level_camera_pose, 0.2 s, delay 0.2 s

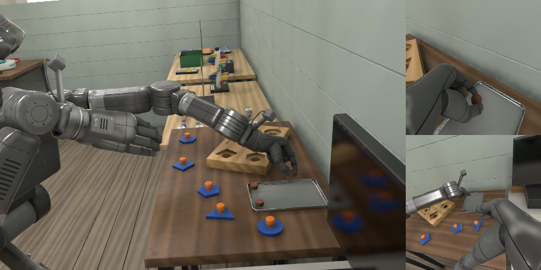R -177 281 708, 4 64 77, 100 2 -7, 96, tips 15 -12 123, 21 106 124, 4 106 125, -13 107 122, -28 104 102. L 209 490 895, 46 83 -32, -58 1 -81, 8, tips 15 -30 124, 16 -62 126, 7 -44 69, -10 -41 61, -22 -40 55. Camera 1377, -3 38 92, 100 8 0
R456570427504564577600502493096t500500500i500500500m500500500r500500500l500500500 L552623474546583468442501419008t500500500i500500500m500500500r500500500l500500500

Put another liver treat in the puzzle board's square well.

L536621494548583471449500414000t500492498i501508498m500499497r499499498l501500497
